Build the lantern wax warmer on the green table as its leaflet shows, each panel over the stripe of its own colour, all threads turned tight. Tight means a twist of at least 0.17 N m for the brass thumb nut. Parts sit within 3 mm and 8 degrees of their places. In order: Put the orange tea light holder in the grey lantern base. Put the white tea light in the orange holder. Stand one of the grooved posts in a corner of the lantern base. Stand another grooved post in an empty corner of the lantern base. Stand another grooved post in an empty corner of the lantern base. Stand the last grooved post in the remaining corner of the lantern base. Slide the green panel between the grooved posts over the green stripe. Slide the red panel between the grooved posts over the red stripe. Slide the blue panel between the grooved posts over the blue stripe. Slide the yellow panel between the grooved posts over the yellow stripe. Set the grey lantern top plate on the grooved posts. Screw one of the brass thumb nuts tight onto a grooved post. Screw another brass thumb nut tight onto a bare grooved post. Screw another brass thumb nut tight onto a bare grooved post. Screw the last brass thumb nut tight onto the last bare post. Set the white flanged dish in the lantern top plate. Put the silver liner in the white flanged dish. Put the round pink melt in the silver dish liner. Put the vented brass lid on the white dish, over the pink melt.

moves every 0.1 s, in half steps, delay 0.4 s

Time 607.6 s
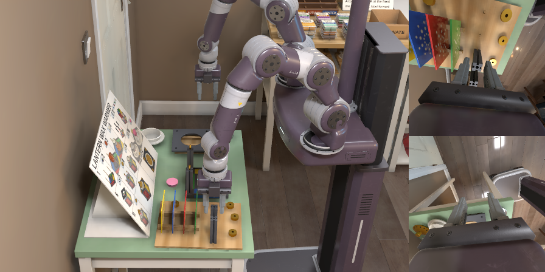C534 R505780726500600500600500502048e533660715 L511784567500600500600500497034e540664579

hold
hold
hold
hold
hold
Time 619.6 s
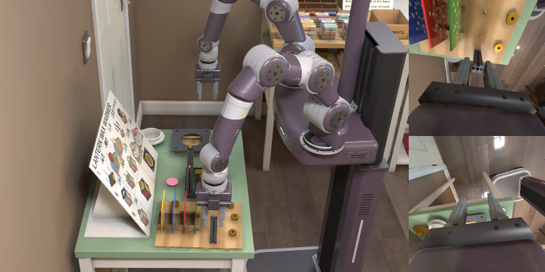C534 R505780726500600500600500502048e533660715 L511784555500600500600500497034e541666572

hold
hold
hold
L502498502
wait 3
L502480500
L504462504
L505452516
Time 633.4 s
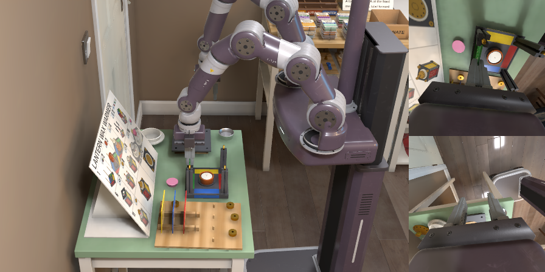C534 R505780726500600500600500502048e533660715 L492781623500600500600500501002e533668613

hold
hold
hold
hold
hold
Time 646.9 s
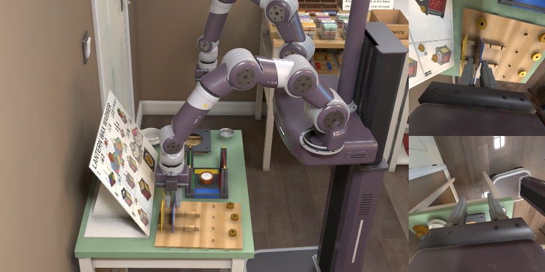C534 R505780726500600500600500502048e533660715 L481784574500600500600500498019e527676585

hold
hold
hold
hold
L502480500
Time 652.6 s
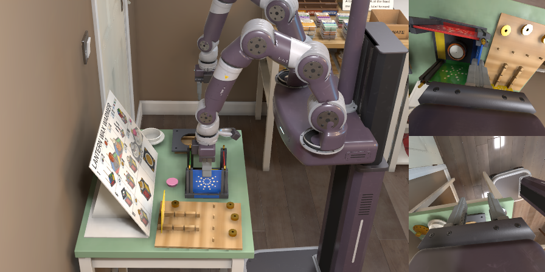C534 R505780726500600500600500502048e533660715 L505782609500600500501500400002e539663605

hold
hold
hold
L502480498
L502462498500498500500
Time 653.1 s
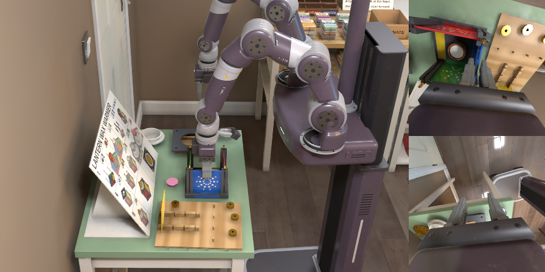C534 R505780726500600500600500502048e533660715 L505781609500600500501500400016e539663605

L498454494500488500500
L490456488500478500503
L481470477500472500500
L473486467500466500500
L464494459500454500500
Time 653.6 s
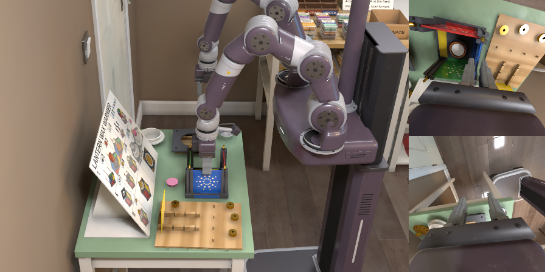C534 R505780726500600500600500502048e533660715 L505775608500600500504500400016e542659605

L458494454500444500500
L458492452500438500500
L460492452500438500500
L462494454498438500500
L462494454498438502500
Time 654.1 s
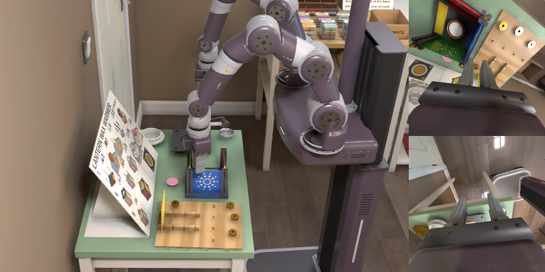C534 R505780726500600500600500502048e533660715 L497771600500600500540500409019e540659600

L460494454498438502500
L458494454500438500500
L458494454500440500500
L460494454498444502500
L464496457498454502500
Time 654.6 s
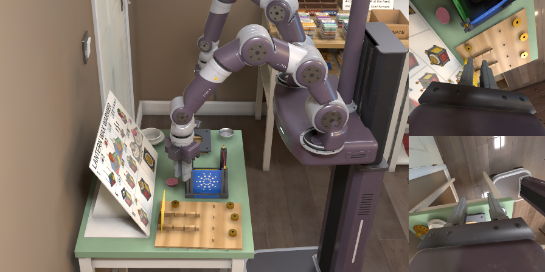C534 R505780726500600500600500502048e533660715 L485769587500600500584500446019e535664593

L471502465500466502500
L479514475500476502500
L489524486498484500500
L496518494498492500500
hold
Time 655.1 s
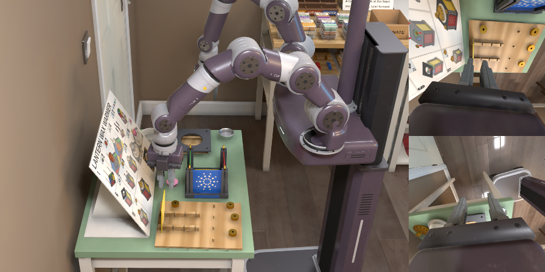C534 R505780726500600500600500502048e533660715 L475769576500600501600500490019e529670587

L502498500500500502500
hold
L502500500
L502512500
L502526500
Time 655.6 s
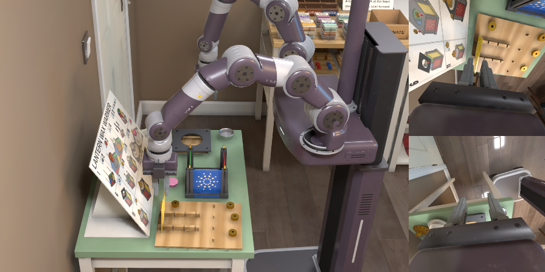C534 R505780726500600500600500502048e533660715 L473772574500600500600500498019e527673586

L504536500
L504542498
L502538498
L502530500
L502514500
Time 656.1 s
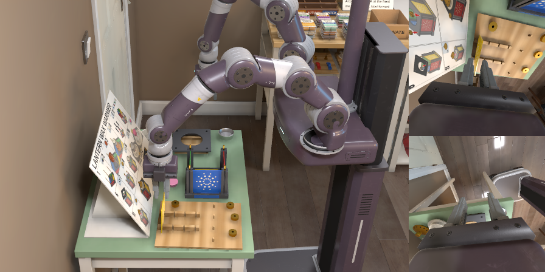C534 R505780726500600500600500502048e533660715 L473777575500600500600500498019e526676586

L502504500
hold
L502498500500500500481
hold
hold
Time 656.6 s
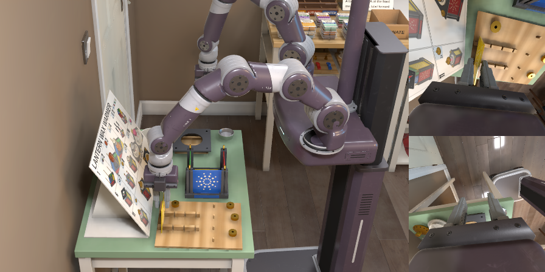C534 R505780726500600500600500502048e533660715 L473784574500600500600500498019e524680585

hold
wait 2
L502480500
L504460502500502502500
L512444510500512500500
L523436523500522500500
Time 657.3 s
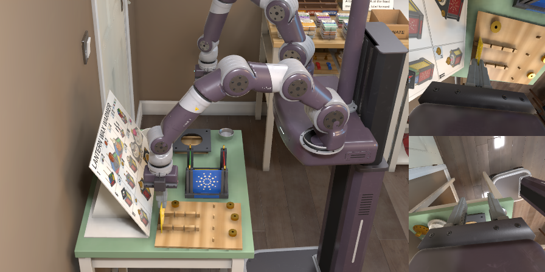C534 R505780726500600500600500502048e533660715 L473784574500600500600500498002e524681585

L539430540500534500500
L550428556500544498500
L560426564500554498500
L561422566502560498500
L561424566502564498500
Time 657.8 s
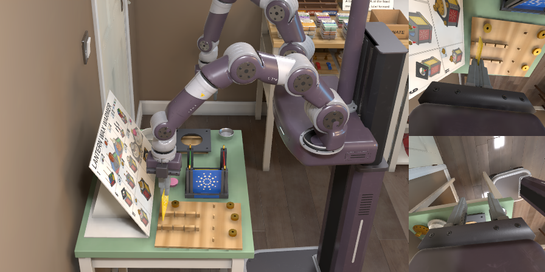C534 R505780726500600500600500502048e533660715 L477770579499600500598501482002e531668589

L558430564502564498500
L555442568500562498500
L555456576500560496500
L553474586500560498500
L548492594502562498500
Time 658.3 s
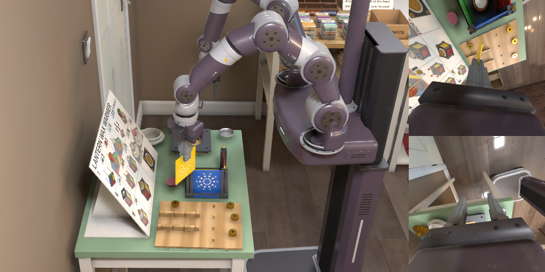C534 R505780726500600500600500502048e533660715 L492751596498600500575501434002e548651598

L536512601502560498500
L522526603502556498500
L509534590502544498500
L499536572502534500500
L498538546502522500500
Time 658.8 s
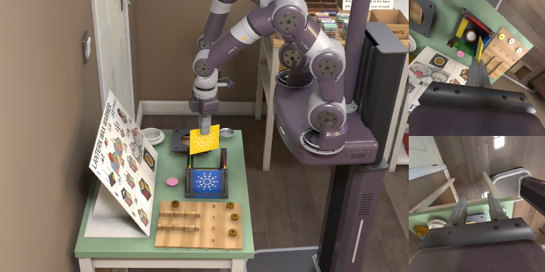C534 R505780726500600500600500502048e533660715 L505746620499600499529500404002e558646608

L501534522502514500500
L504522506
hold
L502500500
hold
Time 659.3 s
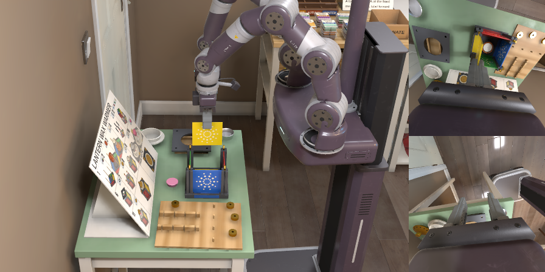C534 R505780726500600500600500502048e533660715 L505756636500600500502500400002e552652616

hold
hold
L502500498
L500504498
L500508498
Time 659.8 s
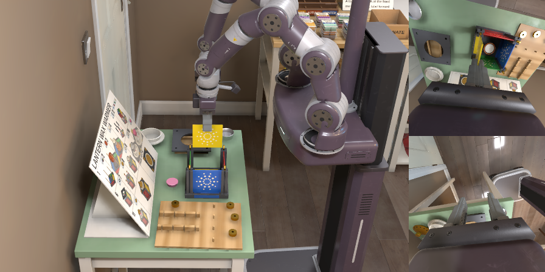C534 R505780726500600500600500502048e533660715 L505757637500600500501500400002e552652617

L500508498
L502508498
L504508498
L504506498
hold
hold
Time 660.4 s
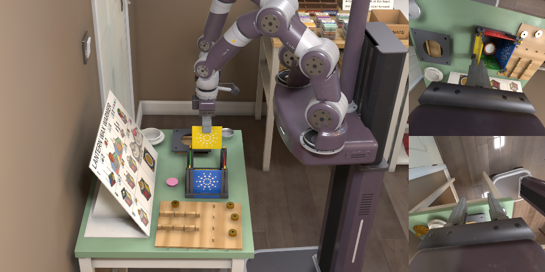C534 R505780726500600500600500502048e533660715 L505759636500600500501500400002e551653617

hold
L502516498
L502536498
Re502500500 L502552498e467522513
L500560498
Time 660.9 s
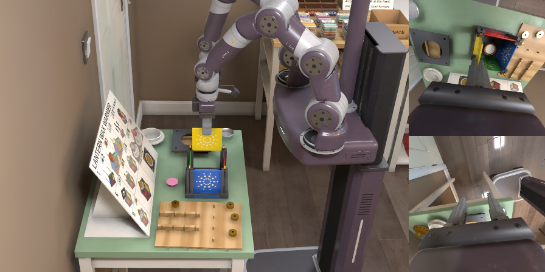C534 R505780726500600500600500502048e533660715 L505760636500600500501500400002e550654617

L502560498
L504556498
L502542498
L502530498
L502514498
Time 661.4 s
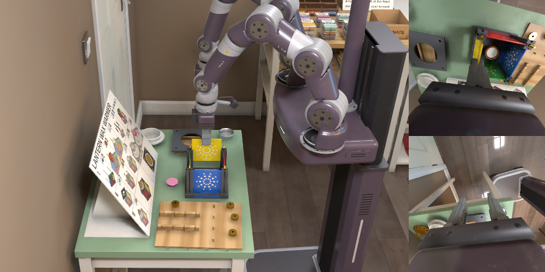C534 R505780726500600500600500502048e533660715 L505774636501600500501500400002e542661621

hold
hold
L504498498500500502514
hold
L502498498500500500500
